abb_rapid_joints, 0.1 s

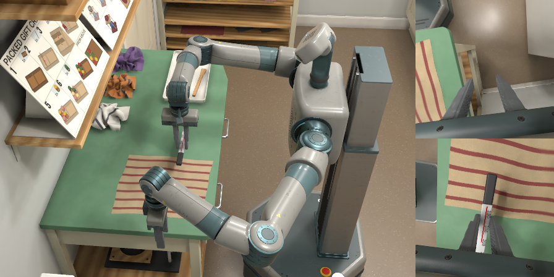R joints 96 5 -82 94 -84 99 -1, 535 87 876, 0 -1 -100, 100 0 0, 21. L joints 99 72 -83 99 95 -105 27, 539 520 892, 0 0 -100, 1 100 0, 50. Torso joints 523. Base. Camera 284 1427 2195, 8 -72 -69, -100 -10 -2
T_ROB_R: MoveAbsJ [95.6,5.1,-81.7,93.9,-83.8,98.6,-0.5], vmax, fine, tool0;
T_ROB_R: g_MoveTo 21.5;
T_ROB_L: MoveAbsJ [98.6,72.0,-83.0,98.6,94.6,-104.6,26.8], vmax, fine, tool0;
T_ROB_L: g_MoveTo 50.1;
Set_torso [523.1];
Set_base [0.0,0.0,0.0];

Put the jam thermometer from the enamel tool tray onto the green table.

T_ROB_R: MoveAbsJ [95.9,-1.9,-82.1,88.5,-84.5,97.8,1.1], vmax, fine, tool0;
T_ROB_R: g_MoveTo 17.9;
Set_base [0.1,0.2,0.0];
